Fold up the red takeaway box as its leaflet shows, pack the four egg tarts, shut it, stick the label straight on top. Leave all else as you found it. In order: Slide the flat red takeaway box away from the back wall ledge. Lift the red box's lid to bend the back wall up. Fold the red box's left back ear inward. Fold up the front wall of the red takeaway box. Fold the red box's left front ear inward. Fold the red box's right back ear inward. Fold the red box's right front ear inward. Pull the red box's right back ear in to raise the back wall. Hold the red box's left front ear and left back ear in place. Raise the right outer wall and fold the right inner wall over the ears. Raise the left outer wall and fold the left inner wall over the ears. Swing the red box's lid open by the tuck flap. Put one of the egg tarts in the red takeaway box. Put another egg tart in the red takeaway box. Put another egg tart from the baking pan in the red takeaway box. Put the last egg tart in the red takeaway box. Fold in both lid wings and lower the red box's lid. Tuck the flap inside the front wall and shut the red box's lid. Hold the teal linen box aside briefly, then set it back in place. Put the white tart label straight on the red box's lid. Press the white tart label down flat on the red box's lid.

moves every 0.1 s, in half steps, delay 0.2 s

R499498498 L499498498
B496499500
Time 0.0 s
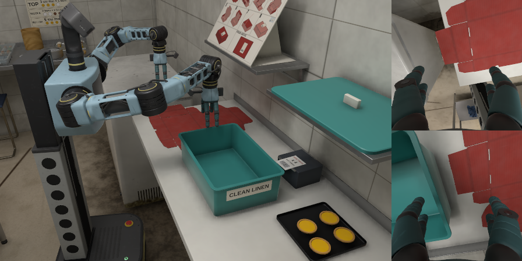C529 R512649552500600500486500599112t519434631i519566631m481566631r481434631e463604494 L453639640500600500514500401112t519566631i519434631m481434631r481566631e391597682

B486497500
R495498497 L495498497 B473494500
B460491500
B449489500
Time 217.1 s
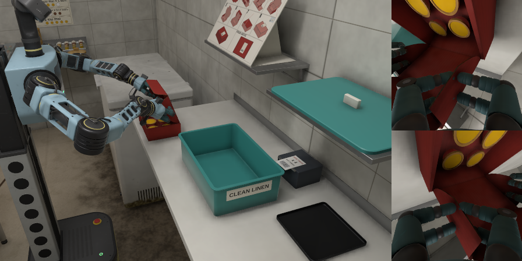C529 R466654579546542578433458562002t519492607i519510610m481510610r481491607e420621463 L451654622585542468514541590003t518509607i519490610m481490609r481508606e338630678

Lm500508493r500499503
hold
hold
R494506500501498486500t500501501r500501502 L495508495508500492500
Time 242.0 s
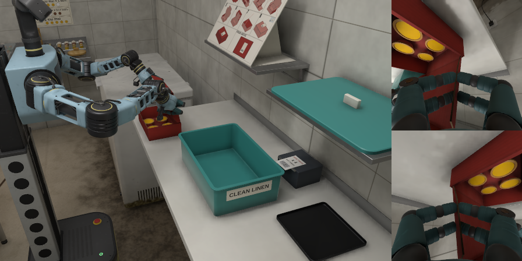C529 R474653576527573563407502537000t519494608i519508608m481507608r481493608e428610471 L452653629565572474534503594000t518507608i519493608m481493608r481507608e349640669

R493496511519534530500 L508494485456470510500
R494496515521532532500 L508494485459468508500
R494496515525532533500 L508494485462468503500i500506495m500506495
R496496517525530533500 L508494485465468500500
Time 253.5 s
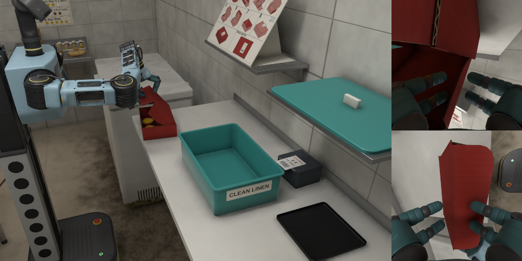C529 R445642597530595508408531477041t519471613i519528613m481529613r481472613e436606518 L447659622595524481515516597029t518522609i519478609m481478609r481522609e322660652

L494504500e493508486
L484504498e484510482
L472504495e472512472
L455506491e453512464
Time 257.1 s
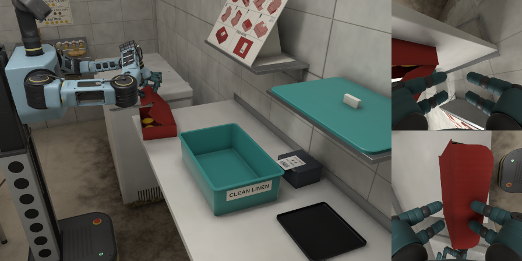C529 R445642597531595508408531477042t519471613i519529613m481528612r481472613e436606518 L454656652576556466555473579029t518522609i519478609m481478609r481522609e341637673

L646528417555542518500
L629534411549536516500
L606540405540528512500
Ri500500499 L573548399529518509500
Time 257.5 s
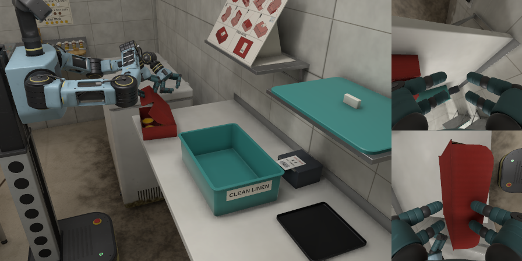C529 R445642597530595507408531477042t519471613i519529613m481528612r481472613e436606518 L477660644561573469575461554029t518522609i519478609m481478609r481522609e371631660

L545556394
L523562399
L511564408
L497562427
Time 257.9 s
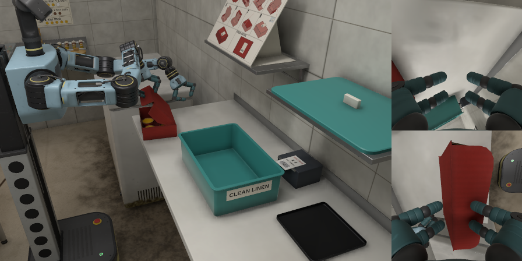C529 R445642596530595508408531477041t519471613i519528612m481528612r481472613e436606518 L489668629554580474582459540029t518522609i519478609m481478609r481522609e383628647

Ri500501501 L488558448
L485540468
Rm500501501
L494508492
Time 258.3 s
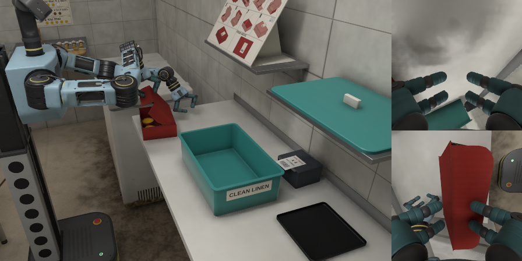C529 R445642596530595508408531477041t519471613i519528612m481528612r481472613e436606518 L489678618554581475582458540029t518522609i519478609m481478609r481522609e384632643

hold
hold
hold
hold
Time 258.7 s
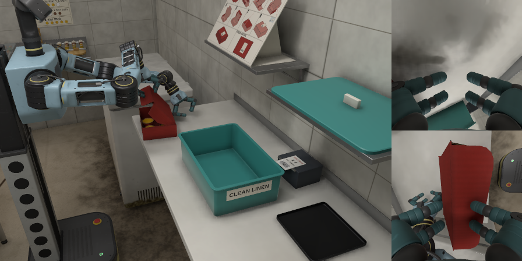C529 R445642596530595508408531477042t519471613i519529613m481529613r481472613e436606518 L489680617554581475582458540029t518522609i519478609m481478609r481522609e383632642

hold
L498498501
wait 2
Rm500499500 L496498501
hold
L496498499
Rm500500499
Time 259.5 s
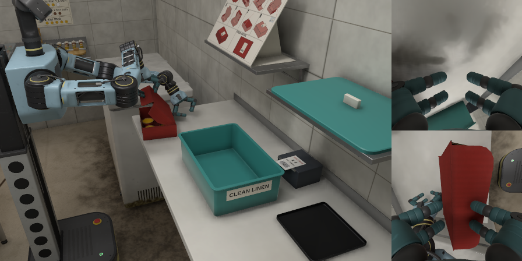C529 R445642596530595508408531477042t519471613i519529613m481529613r481472613e436606518 L489680617554581475582458540029t518522609i519478609m481478609r481522609e383633643

hold
R497504497
R493512494500502500500
R493528494m500501500
R497544495
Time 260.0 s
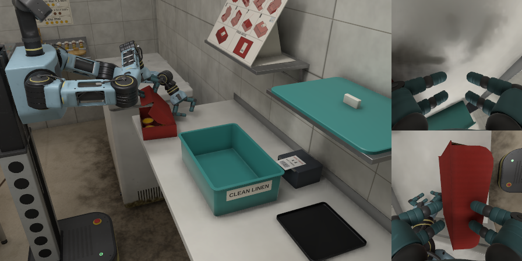C529 R445643596530595508408531477041t519471613i519529613m481528612r481472613e436607518 L489680617554581475582458540029t518522609i519478609m481478609r481522609e383633643

R499558498m500501501
R497564497500500498500i500501500
R495564497501500496500
R493560496501500494500
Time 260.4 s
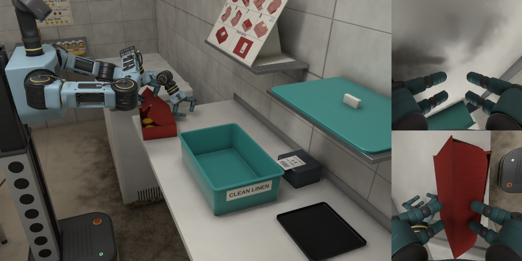C529 R445651596530595507408531477042t519471613i519529613m481529613r481472613e436610517 L488680617554581475582458540029t518522609i519478609m481478609r481522609e383633643

R492556498501500494500
R492550498
R492546498 Li500501500
R492540498500500502500
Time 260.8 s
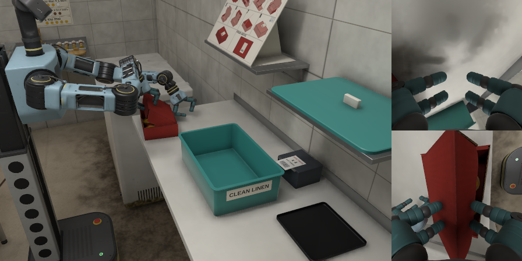C529 R444660596533594508409534478042t519471613i519529613m481529613r481472612e435615516 L488680617554581475582458540028t518522609i519478609m481478609r481522609e383632643

R492534498499500504500r500499501
R493524496499500506500m500499499 Li500500501
R493516496498500510500
R489512495499500514500i500500499m500498498
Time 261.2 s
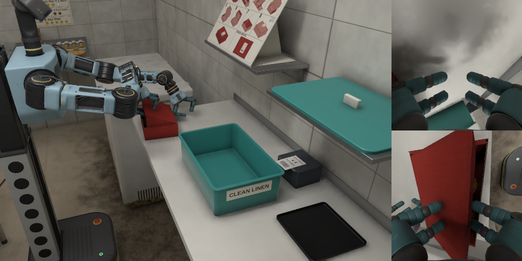C529 R442665595532594508408533478042t519471613i519529613m481530614r481472612e435617516 L488680617554581475582458540028t518522609i519478609m481478609r481522609e383632643

R483514496499500514500r500499501
R475516494497500514500i500499499
R475520494
R479524495t500501499 Li500500499
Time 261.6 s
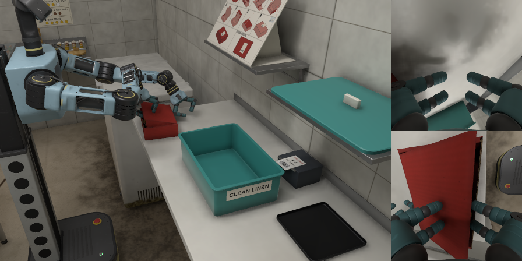C529 R440668595526596506406527477042t519471613i519529613m481529613r481471613e434619515 L489680617554581475582458540028t518522609i519478610m481478609r481522609e383633643

R486526497
R492528498m500501501
R497524497e499506496
R499520498e500502500
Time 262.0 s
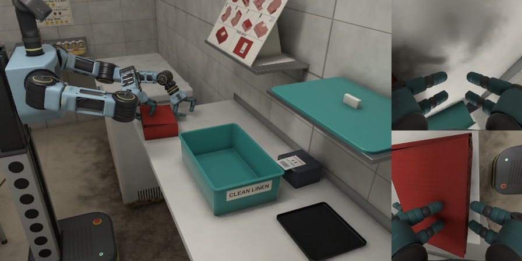C529 R438671594524597506406525477041t519472613i519528613m481528612r481470614e434621515 L489680617554581475582458540028t518522609i519478609m481478609r481522609e383633643

Rr500501499
R498508500
hold
R498504500
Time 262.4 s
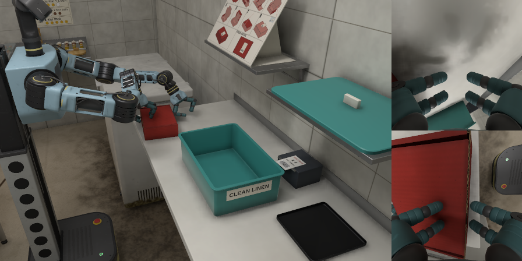C529 R438674594524597506406525477041t519472612i519528613m481529613r481471613e434621515 L489680617554581475582458540028t518522609i519478609m481478609r481522609e383633643

hold
R498504500500500502500
Rt500499501
R496494499t500503497i500497497m500497497r500503497 L500488502t500507504i500493504m500493504r500507504
R497476497 L502474507
R501450494 L507452514
R507426487500498498500t500503499i500497498m500497498r500503498 L510430519
R521418466502498492500t500503499i500495498m500495498r500505498 L500418525
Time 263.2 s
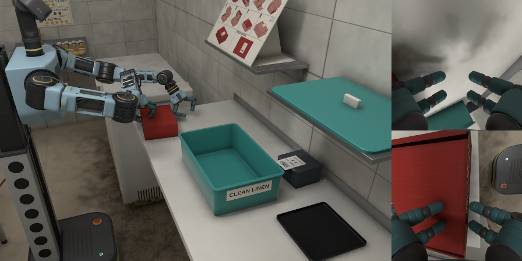C529 R438672594524597506406524477035t519474610i519526610m481526611r481474610e434620515 L489678618554581475582458540039t518528613i519473612m481473612r481527612e384631643

R540420438503496486500t500509495i500487493m500486493r500513493 L486410532501500502500
R557426411504494483500t500503498i500496498m500496498r500504498 L462408538502500507500
R567430397507494479500t500498501i500503501m500502501r500497501 L437406544504500509500
R570432392508494477500i500506503m500506503r500494503 L419408546503500511500
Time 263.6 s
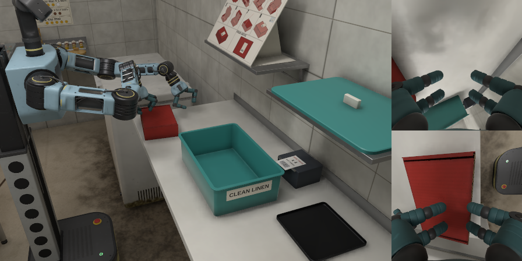C529 R442660588528596508407529476022t519480607i519518606m481518607r481482606e436614506 L489665622553581475582458540041t518529613i519472613m481472613r481529613e383627648

R572434392508494477500 L406412545505500514500
R577438399506494477500 L399420533504500516500e459486556
R584444412506492477500i500501501 L394432513504500517500
R594454429506492475500 L390446487504500517500
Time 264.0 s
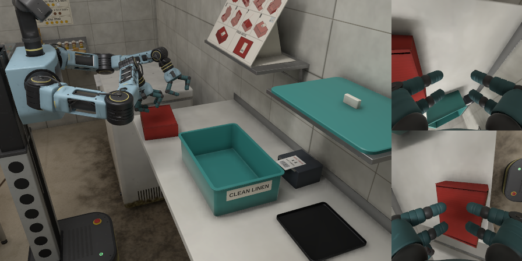C529 R454649572538591513412540474029t519477609i519523608m481522609r481477609e434610487 L477651629549584477584462539041t518529613i519472613m481471613r481529613e377624659

R605464450507492473500 L384462461506500518500
R618472474509492471500 L379474439505500520500
R628480493510492469500 L376482426505500520500
R636488507510490467500 L383488417505500520500
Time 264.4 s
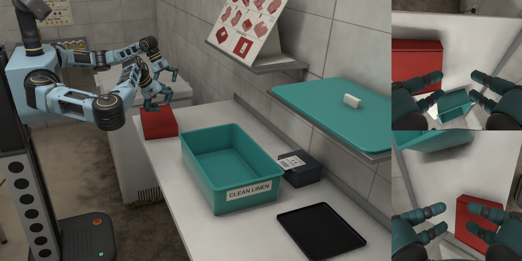C529 R469642562549585519419552472030t519477609i519523609m481523609r481477609e431608476 L460643627542588479586468539041t518529613i519472613m481471613r481529613e371624665

R641492514511490466500 L393492407505500520500
R631494518510490467500 L411496395503500519500
R612494515509492471500 L430500382504500517500e545492462
R582496512507494479500 L452504371504500516500e558482450
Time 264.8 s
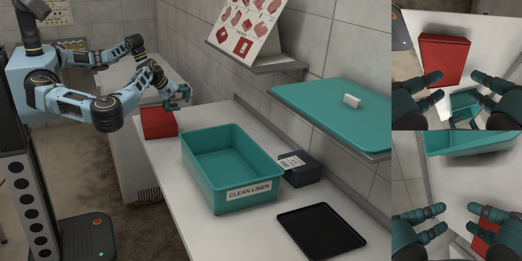C529 R491640563561575526430566472030t519477609i519523609m481523609r481477609e431609478 L443641614533593482589475539041t518529613i519472613m481471613r481529613e371624665

R546498507 L469508360503500513500e568478432
L482510355503500511500e573466423
L490512351501500511500e572468409
R500500502 L493512362502500509500
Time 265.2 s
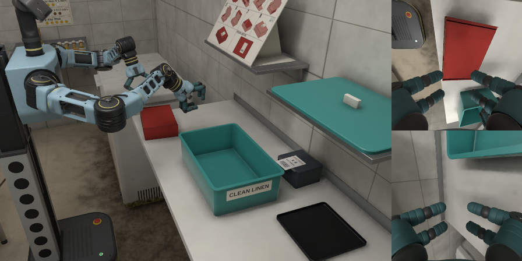C529 R504639565567568530438574472030t519477609i519523609m481523609r481477609e432610480 L436642594526595484590482539041t518529613i519472613m481471613r481529613e380621655

L495510381502500509500
L497506413
L497504448
hold
